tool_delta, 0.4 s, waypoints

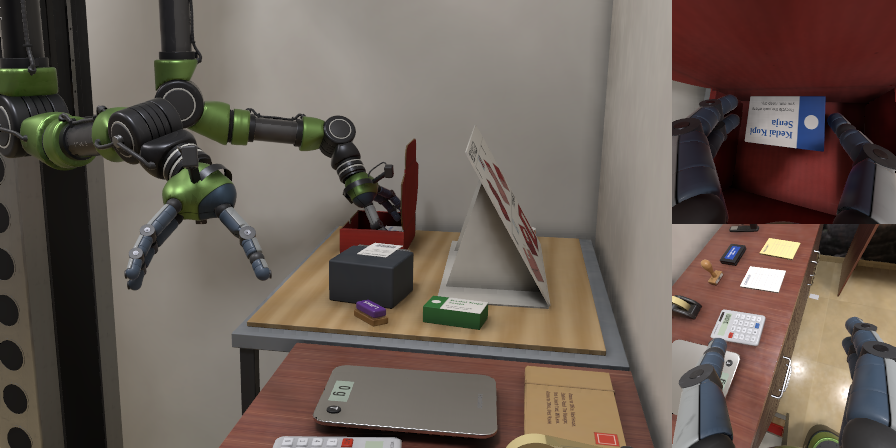R -161 271 901, 9 64 -76, -99 0 -12, 126, tips 0 -75 146, 12 74 147, -12 74 147. L 130 416 1719, 64 76 12, -21 32 -93, 99, tips 0 59 145, 12 -58 147, -12 -58 146. Base. Camera 468, 0 23 97, 100 0 0

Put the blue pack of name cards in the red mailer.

R500500500 L502483494517500513501t500501500i500500500m500500500 B500500500
